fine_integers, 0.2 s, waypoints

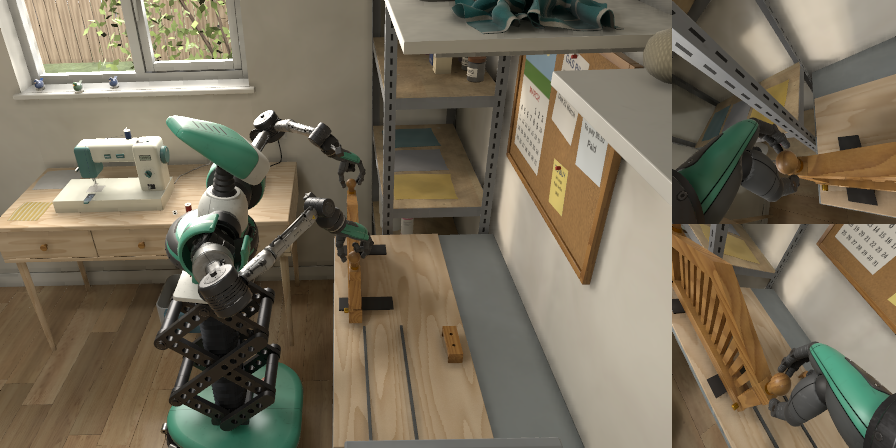R 438 -182 254, -1 1 -100, 88 47 0, 41, tips 16 19 124, 23 75 125, 6 75 126, -10 40 66, -21 39 59. L 441 267 251, 0 -1 -100, -88 -47 0, 41, tips 16 -19 124, 23 -76 125, 6 -75 126, -10 -40 63, -22 -40 56. Base. Camera 425 -1531 1185, -2 85 -52, 100 1 -3
43812,-18246,25379,-16140,-26843,-76,4065,1560,1929,12402,2331,7488,12537,628,7500,12551,-1003,4017,6570,-2145,3869,5920,44057,26746,25109,26877,-16171,36,4119,1558,-1907,12445,2337,-7557,12550,648,-7496,12572,-1003,-4048,6286,-2162,-3958,5553,0,0,0

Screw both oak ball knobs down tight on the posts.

43816,-18248,25392,-16141,-26842,-80,4095,1616,1922,12400,2331,7468,12535,630,7484,12548,-1007,4019,6535,-2123,3875,5916,44041,26741,25095,26855,-16205,17,4109,1541,-1930,12446,2330,-7534,12547,644,-7505,12569,-975,-4015,6533,-2090,-3936,5827,3,4,1
